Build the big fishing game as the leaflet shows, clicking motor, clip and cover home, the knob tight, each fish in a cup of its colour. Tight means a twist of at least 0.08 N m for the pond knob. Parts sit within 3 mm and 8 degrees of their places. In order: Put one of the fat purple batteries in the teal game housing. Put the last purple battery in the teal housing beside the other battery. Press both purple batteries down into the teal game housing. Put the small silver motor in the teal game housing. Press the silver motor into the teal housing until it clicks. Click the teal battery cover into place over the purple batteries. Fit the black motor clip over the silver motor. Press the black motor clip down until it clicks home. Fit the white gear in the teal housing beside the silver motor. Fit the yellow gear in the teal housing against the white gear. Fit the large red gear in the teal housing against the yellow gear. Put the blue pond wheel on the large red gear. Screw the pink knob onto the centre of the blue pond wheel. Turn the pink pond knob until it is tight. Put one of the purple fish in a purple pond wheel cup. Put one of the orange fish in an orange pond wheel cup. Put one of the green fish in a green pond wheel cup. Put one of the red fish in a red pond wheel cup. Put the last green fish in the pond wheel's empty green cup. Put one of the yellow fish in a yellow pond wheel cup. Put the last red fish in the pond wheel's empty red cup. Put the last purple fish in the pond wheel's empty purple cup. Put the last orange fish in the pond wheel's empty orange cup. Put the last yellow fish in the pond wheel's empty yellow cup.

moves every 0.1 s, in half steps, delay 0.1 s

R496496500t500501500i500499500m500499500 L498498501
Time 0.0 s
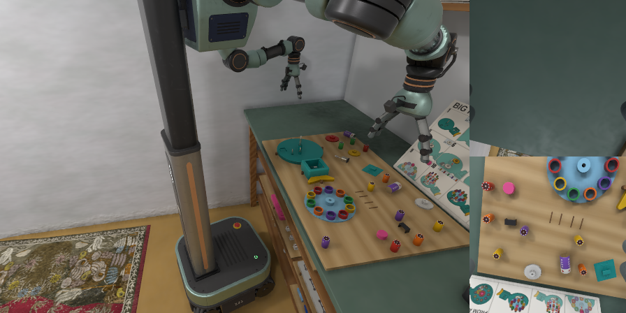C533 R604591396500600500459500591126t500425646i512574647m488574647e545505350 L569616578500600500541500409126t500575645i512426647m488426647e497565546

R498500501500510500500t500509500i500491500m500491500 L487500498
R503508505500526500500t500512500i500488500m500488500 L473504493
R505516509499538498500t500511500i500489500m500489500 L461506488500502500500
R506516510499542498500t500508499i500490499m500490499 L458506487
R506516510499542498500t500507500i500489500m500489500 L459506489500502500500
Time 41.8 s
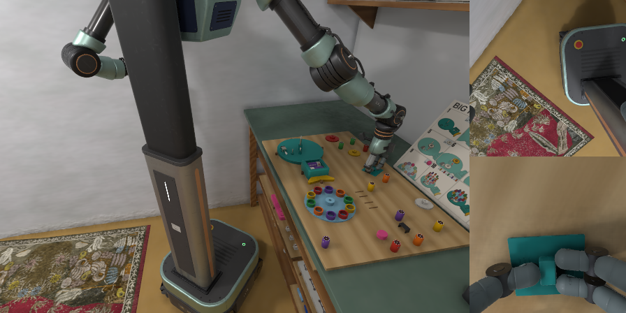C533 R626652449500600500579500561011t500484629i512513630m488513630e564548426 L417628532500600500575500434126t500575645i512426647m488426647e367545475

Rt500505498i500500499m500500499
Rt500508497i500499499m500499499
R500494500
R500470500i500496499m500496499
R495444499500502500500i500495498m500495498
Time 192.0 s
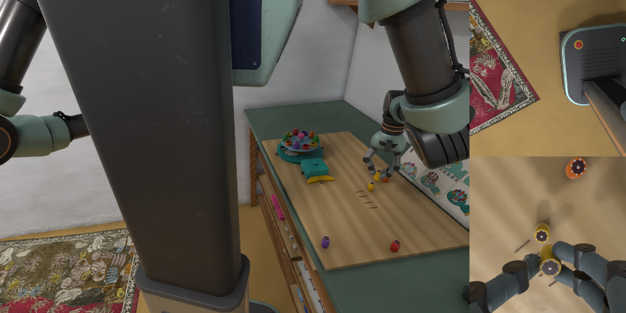C533 R610630420500600500588500453009t500486645i512512646m488512647e584557346 L424627406500600500591500459126t500575645i512426647m488426647e394545337

R445484588
R444484586
R442482587
R443482589
R445482588
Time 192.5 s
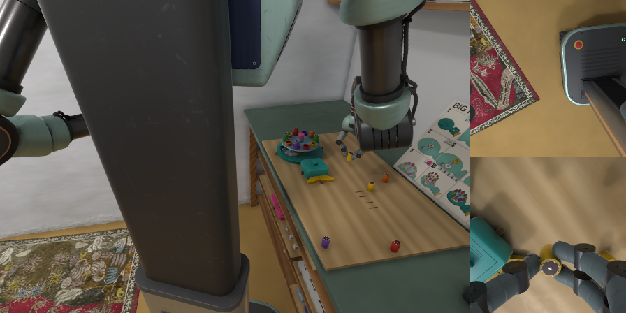C533 R595626443500600499588500453009t500486645i512512646m488512647e570563368 L424628407500600500591500459126t500575645i512426647m488426647e394545337

R445484585500498500500
R444486586
R446492582
R452502572
R460510558
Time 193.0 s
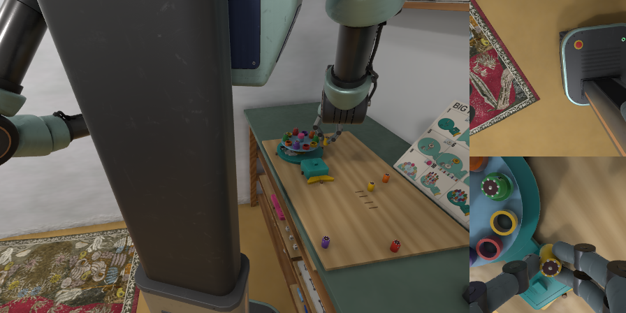C533 R580623468500600499589500454009t500486645i512512646m488512647e557555394 L424628407500600500591500459126t500575645i512426647m488426647e394545337

R474510538
R485506522
R493502508
R498498501
hold
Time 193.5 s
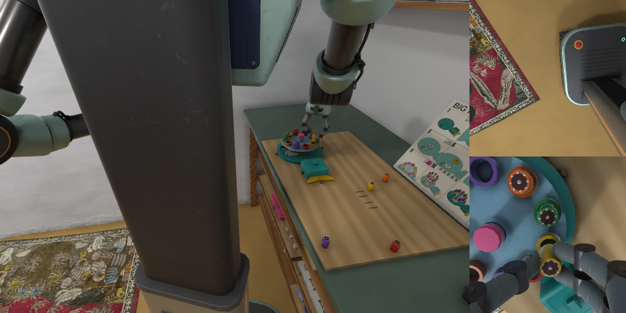C533 R574625476500600499589500454009t500486645i512512646m488512647e555551400 L424628407500600500591500459126t500575645i512426647m488426647e394545337

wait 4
R502498496
hold
hold
hold
R499506498
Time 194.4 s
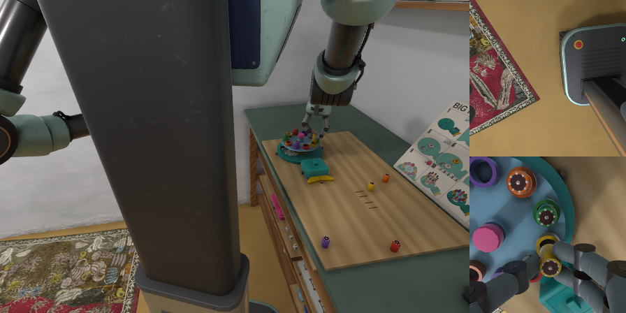C533 R575625476500600499589500453009t500486645i512512646m488512647e556552400 L424628407500600500591500459126t500575645i512426647m488426647e394545337

R498514497502500499500
R498518497m500492497
R500516496
R502514499
R501514497
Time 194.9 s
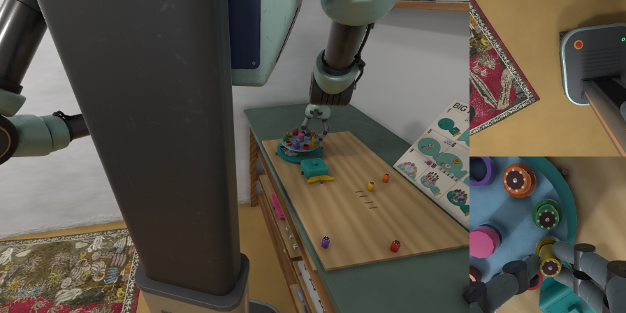C533 R574629475500600500589500453008t500486645i512512646m488511647e555552400 L424628407500600500591500459126t500575645i512426647m488426647e394545337

R499508498
hold
hold
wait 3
R501500497t500504499i500497499m500496499
R501502497t500499500i500499500m500499500
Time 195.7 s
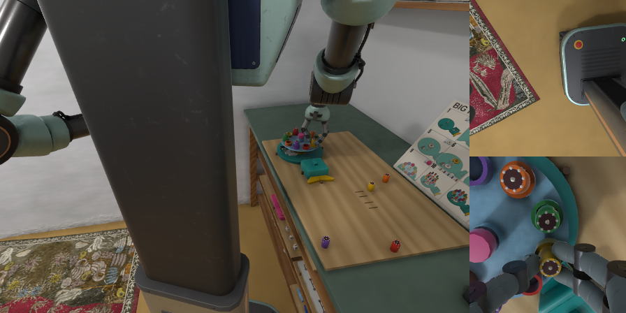C533 R574631475500600500589500453008t500486645i512512646m488511647e556551401 L424628407500600500591500459126t500575645i512426647m488426647e394545337

Rt500499500i500502500m500502500
Rt500497500i500503500m500503500
Rt500497500i500504500m500504500
Rt500496500i500505500m500506500
hold
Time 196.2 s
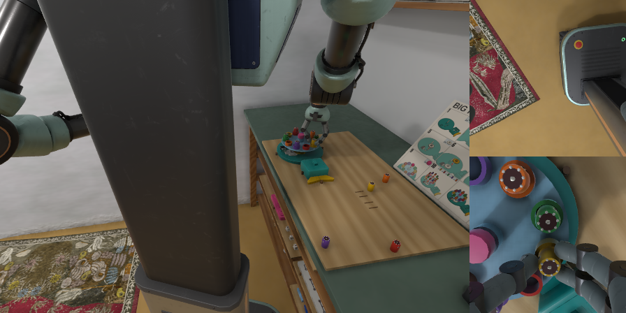C533 R574631475500600500589500453014t500483646i512515647m488514647e556551401 L424628407500600500591500459126t500575645i512426647m488426647e394545337

R500480500
R501454497
R505448469i500501500m500501500
R514462429500504500500i500501500
R522480402500506500500
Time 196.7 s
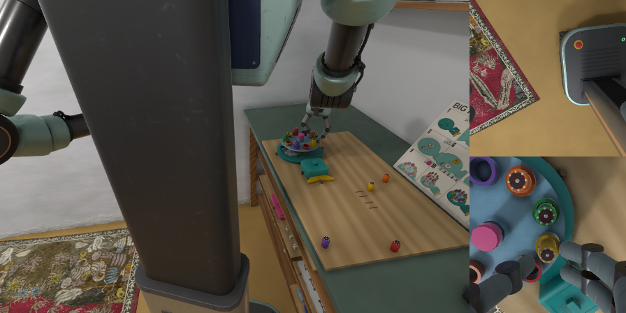C533 R575623472501600500588499453022t500480646i512519647m488519647e555557392 L424628407500600500591500459126t500575645i512426647m488426647e394545337

R523494392499506503500
R523506392498506501500t500499500
R524512394498506501500
R521512397500506500500
R522512395500506500500
